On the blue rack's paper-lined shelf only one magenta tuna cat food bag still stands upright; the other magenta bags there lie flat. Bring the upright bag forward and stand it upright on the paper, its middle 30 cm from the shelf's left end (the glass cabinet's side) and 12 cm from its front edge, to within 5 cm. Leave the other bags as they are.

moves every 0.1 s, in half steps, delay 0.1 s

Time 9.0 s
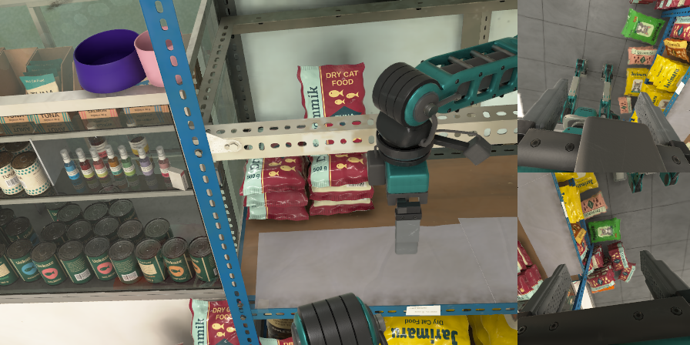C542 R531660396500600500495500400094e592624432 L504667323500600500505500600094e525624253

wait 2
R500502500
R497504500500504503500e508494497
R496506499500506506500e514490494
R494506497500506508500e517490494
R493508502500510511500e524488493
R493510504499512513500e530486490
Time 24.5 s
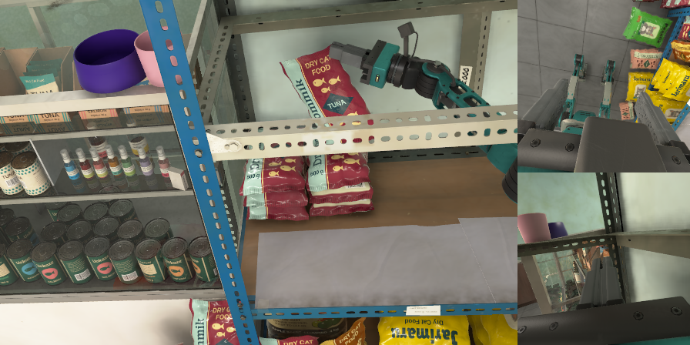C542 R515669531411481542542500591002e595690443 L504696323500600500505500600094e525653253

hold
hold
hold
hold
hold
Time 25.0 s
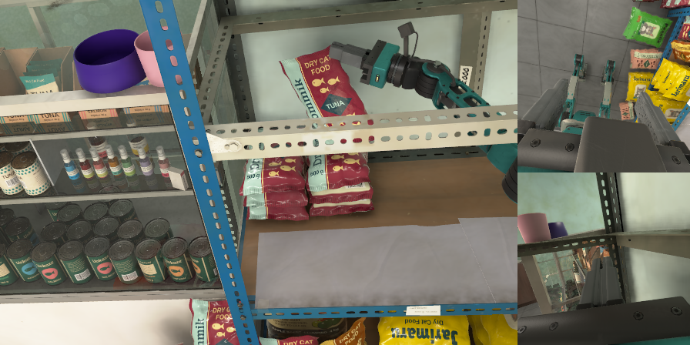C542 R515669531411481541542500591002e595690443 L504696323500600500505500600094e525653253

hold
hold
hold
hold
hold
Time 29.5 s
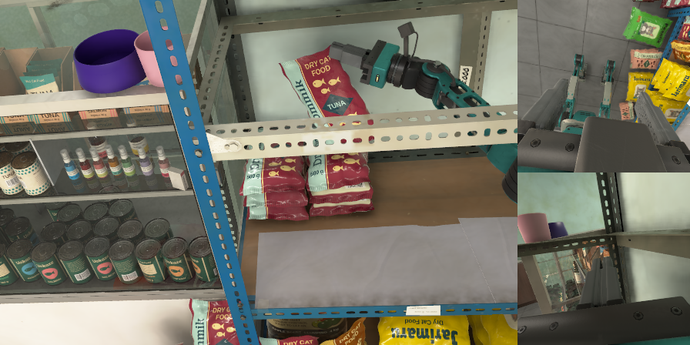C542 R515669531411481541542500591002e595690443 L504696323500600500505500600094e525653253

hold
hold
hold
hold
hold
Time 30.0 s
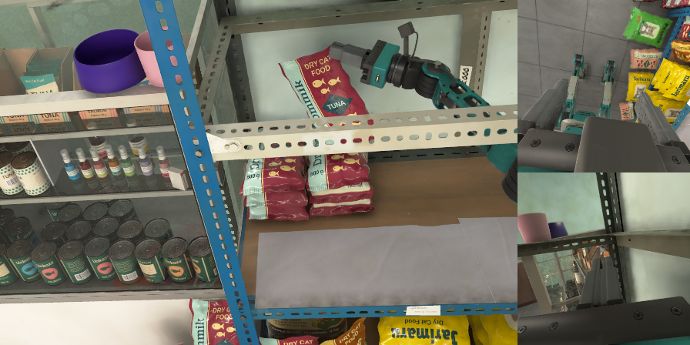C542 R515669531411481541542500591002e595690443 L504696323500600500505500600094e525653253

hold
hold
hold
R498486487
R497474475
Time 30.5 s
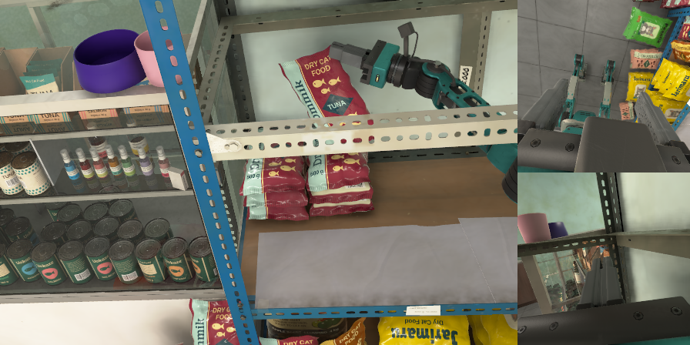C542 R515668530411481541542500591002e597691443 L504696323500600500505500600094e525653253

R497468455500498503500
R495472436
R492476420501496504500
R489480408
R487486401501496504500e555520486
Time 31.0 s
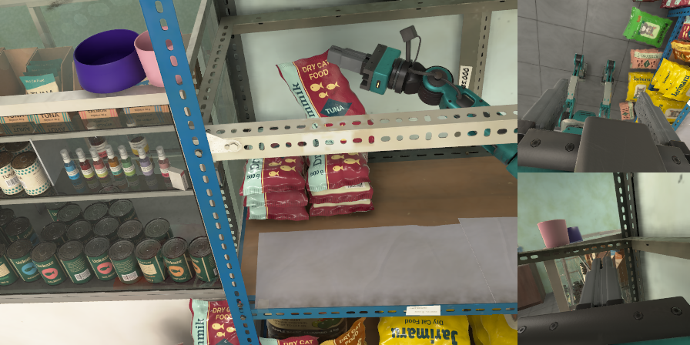C542 R513662513411480540541500591002e611699441 L504696323500600500505500600094e525653253

R487492401503494506500e552506486
R486500408501494504500e549488487
R486510417500494500500e546474487
R486522420500494500500
R486540420499492499500
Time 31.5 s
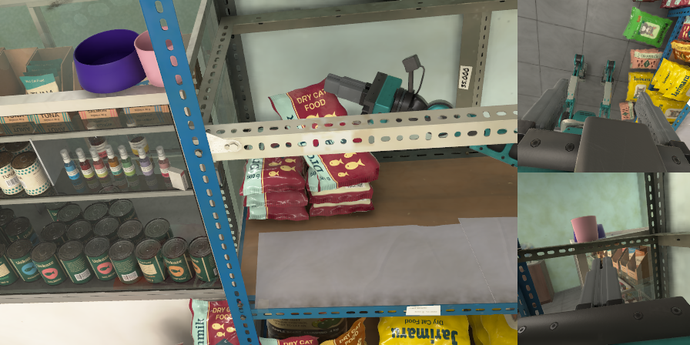C542 R509667486409479536536500593002e624693437 L504696323500600500505500600094e525653253

R486558431499492496500
R488574449498494493500e515490493
R488584463497494492500
R490586473496494490500
R493578482496496487500
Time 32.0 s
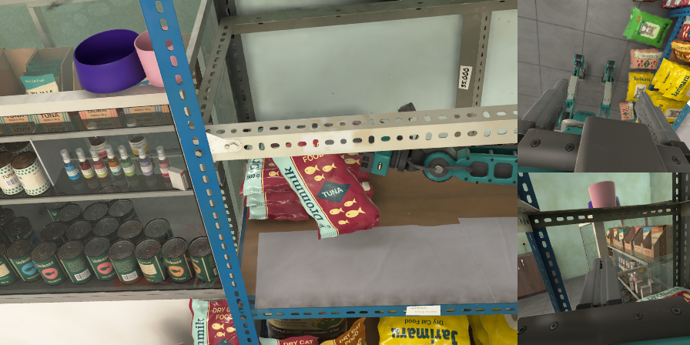C542 R506689475406487531531500595002e628690435 L504696323500600500505500600094e525653253

R496566487496498487500
R498554493497498489500
R504548496497500489500
R513538496497500492500
R522530491
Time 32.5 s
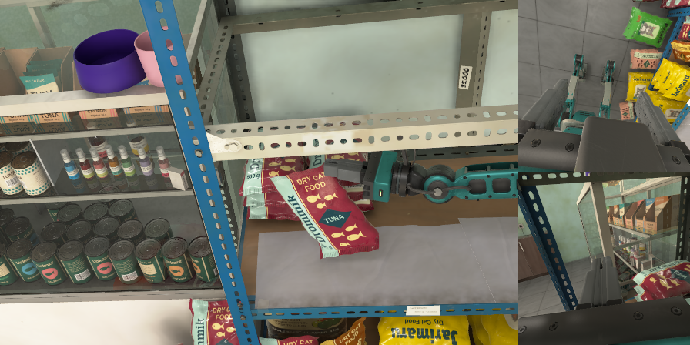C542 R508703473405498530530500595002e629690435 L504696323500600500505500600094e525653253

R531524491
R535520490
R537516491500500503500
R537514491501500504500
R537514491501500504500e531512480
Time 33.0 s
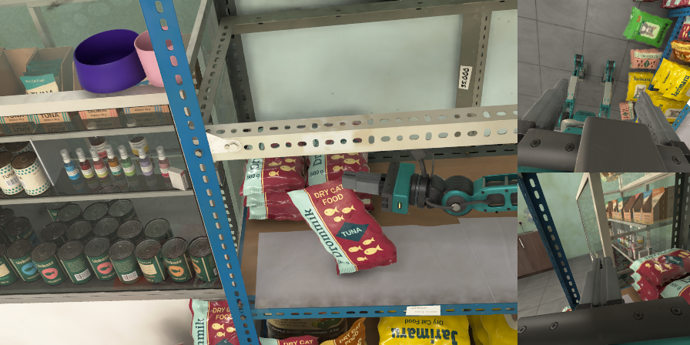C542 R518709470405497530530500595002e637693431 L504696323500600500505500600094e525653253

R539514491501500504500e528506480
R539518491501500504500e528498480
R537518491e522492483
R535518492500500503500e522490483
R537518491501500504500e520490486
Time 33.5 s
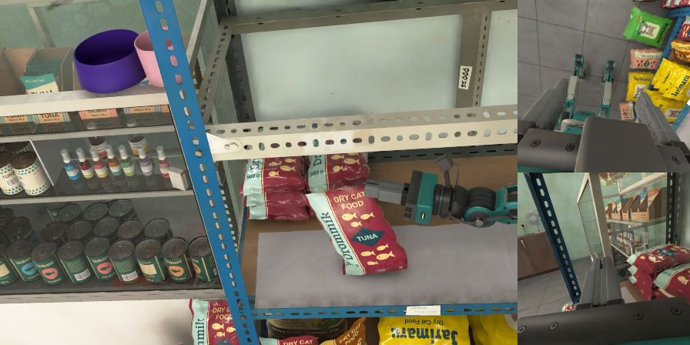C542 R528714468405493531531500595002e644692426 L504696323500600500505500600094e525653253

R538518492e517492486
R537518494501500501500
R531516494501500501500
R527514495500500503500
R518510495
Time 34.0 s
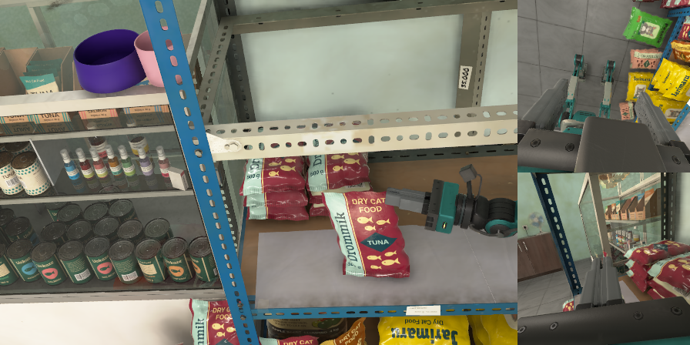C542 R537718466405491530530500595002e648690422 L504696323500600500505500600094e525652253

hold
hold
R499500501
hold
hold
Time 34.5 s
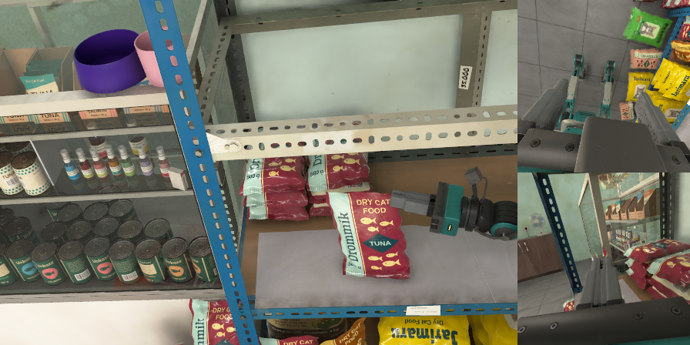C542 R538719466405491530531500595002e649690421 L504696323500600500505500600094e525652253

R500502503
R499502504
hold
hold
hold
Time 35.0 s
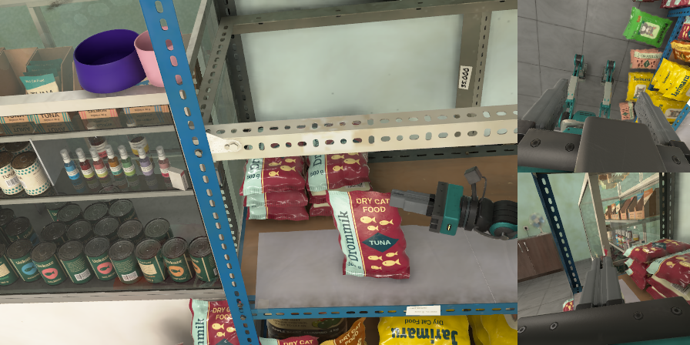C542 R538719467405491530530500595002e648690422 L504696323500600500505500600094e525652253

hold
hold
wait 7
R500500500501500499500
hold
hold
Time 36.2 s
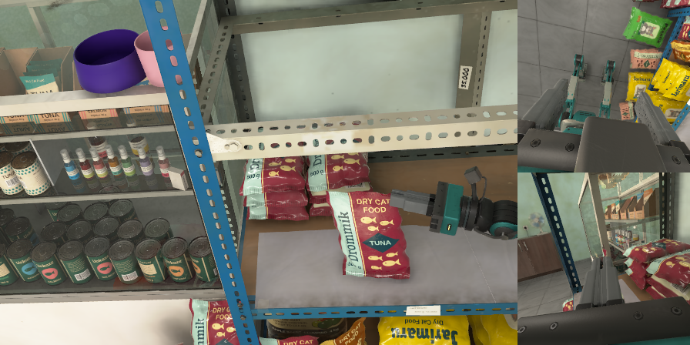C542 R538719467405491530531500595002e649689422 L504696323500600500505500600094e525652253

R504504499
R508508497
R510510496
R508510497500500500540
R504506499500500500540
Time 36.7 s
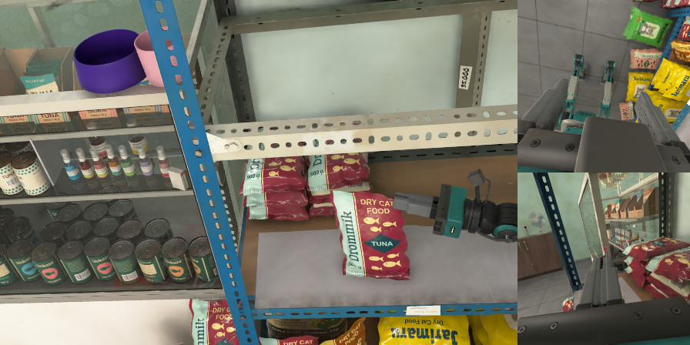C542 R540721466405491530531500595002e649689421 L504696323500600500505500600094e525652253

R501502501500500500540
R499500501500500500540
R499500501500500500540
hold
hold
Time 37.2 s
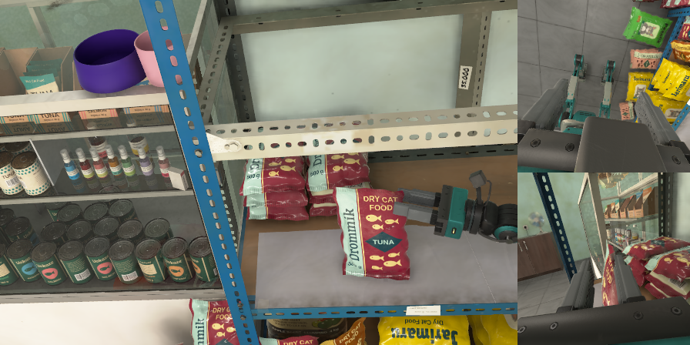C542 R540721466405491531531500595038e649689421 L504696323500600500505500600094e525652253

R499500499
hold
hold
hold
hold
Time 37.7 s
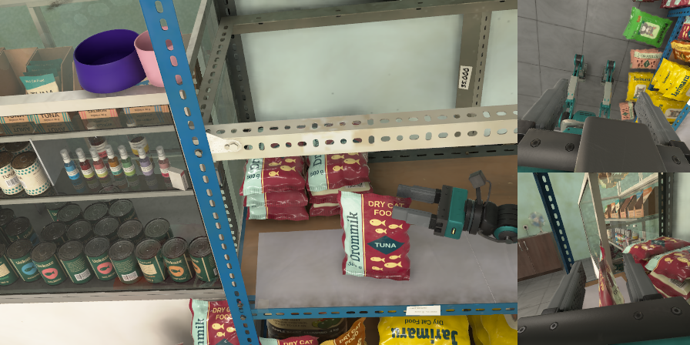C542 R540721466405491530531500595052e649689421 L504696323500600500505500600094e525652253

hold
R500498500
R500496500
R500494500
hold
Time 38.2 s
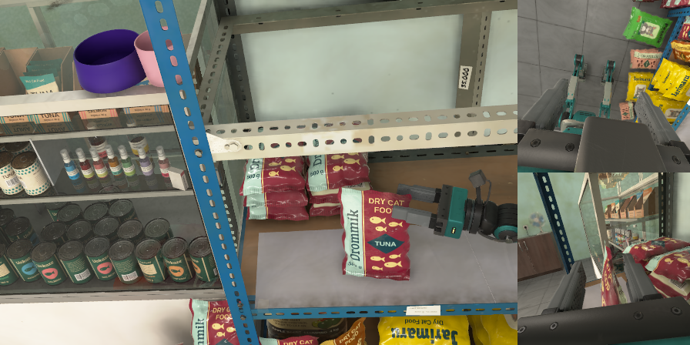C542 R540720466405491530531500595052e649689421 L504696323500600500505500600094e525652253

R500496500
hold
hold
hold
hold
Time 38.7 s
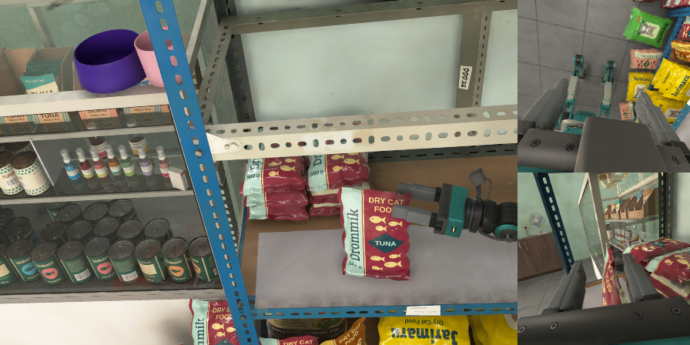C542 R540720466405491530531500595052e649689421 L504696323500600500505500600094e525652253

hold
hold
R504488501500500500528
R511474503
R518458501501500504500e514484483
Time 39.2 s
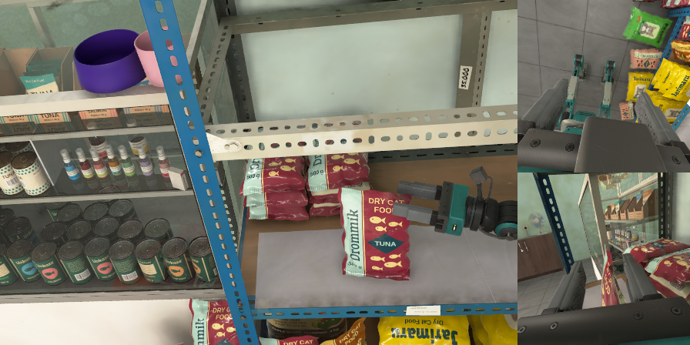C542 R541717466405491531531500595057e650687420 L504696323500600500505500600094e525652253

R523448500503500508500e519482477
R523444500503500511500e519482477
R523446500503500511500e514486480
R520458500504500510500e515492481
R514472497503500508500
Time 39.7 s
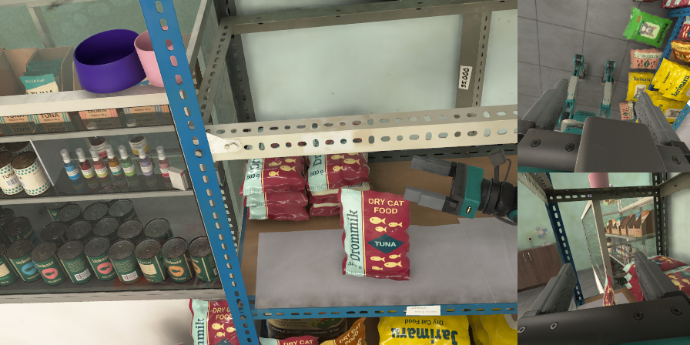C542 R547703466406482530531500595080e655683414 L504696323500600500505500600094e525652253

R507486498
hold
hold
R500500500
hold
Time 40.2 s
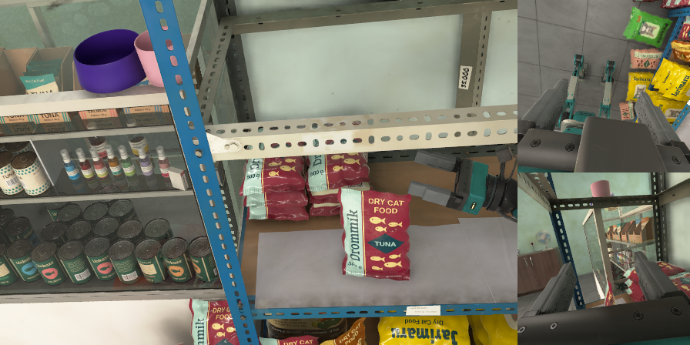C542 R548701466407479530531500595080e656683413 L504696323500600500505500600094e525652253

hold
hold
hold
hold
hold
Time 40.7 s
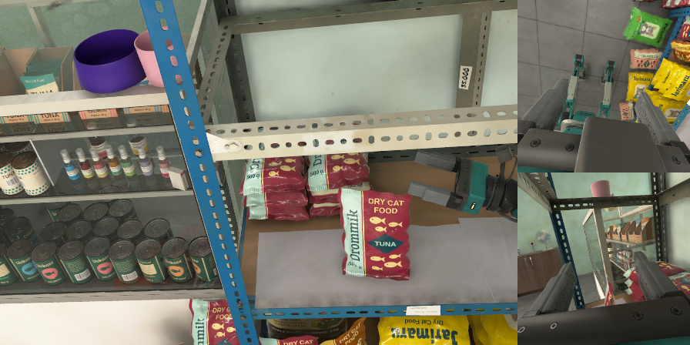C542 R548701466407479530531500595080e656683413 L504696323500600500505500600094e525652253

done
